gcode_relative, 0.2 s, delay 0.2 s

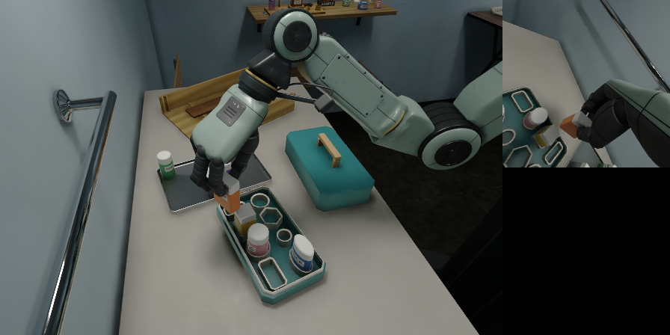R 719 -55 168, 10 -15 -98, 82 58 0, 19, tips 19 35 148, 30 73 150, 7 73 149, -13 52 67. Base. Camera 739 336 553, -13 -73 -67, -99 17 0

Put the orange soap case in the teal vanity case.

G91 G1 X-21.8 Y38.1 Z-2.0 A-0.2 B0.3 C-6.0 S4.3
